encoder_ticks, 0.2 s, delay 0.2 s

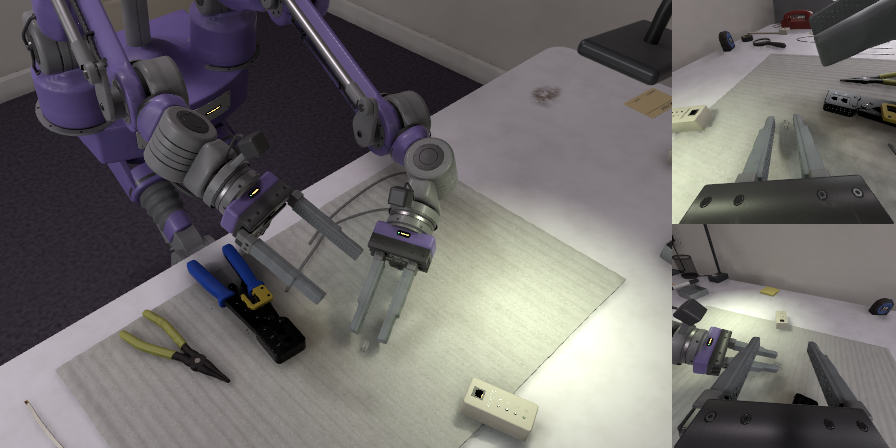R joints 10 23 112 60 26 115, 686 -212 131, 89 23 -40, 24 -97 -1, 70. L joints -13 62 95 64 53 95, 721 -181 29, 35 -84 -42, -92 -39 0, 26. Torso joints 160. Camera 1064 -558 679, -54 50 -68, 68 73 0
2159,2310,3320,2734,2347,3358,70,1903,2751,3128,2780,2653,3130,26,160

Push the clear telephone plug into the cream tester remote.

2159,2309,3320,2734,2347,3357,70,1901,2766,3132,2780,2656,3129,19,160
